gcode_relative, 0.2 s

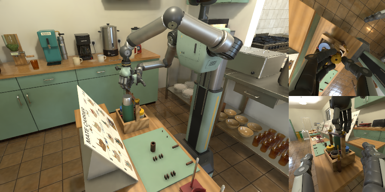R 448 -199 188, 50 87 -3, 87 -50 -1, 126, tips 0 -75 145, 23 74 147, 0 74 147, -23 74 147. L 545 -91 235, 0 0 -100, -90 -44 0, 25, tips 0 20 145, 23 -10 144, 0 -22 148, -23 -9 144. Base. Camera 851 810 682, -38 -79 -48, -90 43 0

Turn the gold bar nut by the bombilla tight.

T2 G91 G1 X0.1 Y-0.5 Z-0.1 A0.0 B0.0 C1.7 S26.1
T2 M100 (thumb) 0.0 1.2 0.2
T2 M100 (index) 0.0 -2.6 -0.3
T2 M100 (ring) 0.0 -2.3 -0.2
